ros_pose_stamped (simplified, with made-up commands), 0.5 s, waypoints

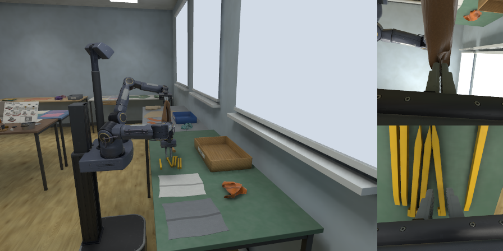R 437 -42 52, 0 0 -100, -99 -11 0, 21. L 453 243 414, 2 -95 -32, 100 2 -1, 2. Base. Camera 312 -1622 688, 17 95 -25, 99 -17 0
right_pose: {position: {x: 0.4370, y: -0.0422, z: 0.0519}, orientation: {x: -0.746, y: 0.666, z: 0.000, w: 0.002}}
right_gripper: {position: 0.0210}
left_pose: {position: {x: 0.4535, y: 0.2430, z: 0.4143}, orientation: {x: 0.568, y: 0.581, z: -0.410, w: 0.415}}
left_gripper: {position: 0.0021}
base: {forward: 0.0000, left: 0.0000, turn_left: 0.000}

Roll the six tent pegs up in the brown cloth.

right_pose: {position: {x: 0.4357, y: -0.0379, z: 0.0179}, orientation: {x: -0.746, y: 0.666, z: 0.000, w: -0.002}}
left_pose: {position: {x: 0.4543, y: 0.2428, z: 0.4142}, orientation: {x: 0.568, y: 0.581, z: -0.410, w: 0.414}}
left_gripper: {position: 0.0000}
base: {forward: 0.0000, left: -0.0001, turn_left: 0.000}
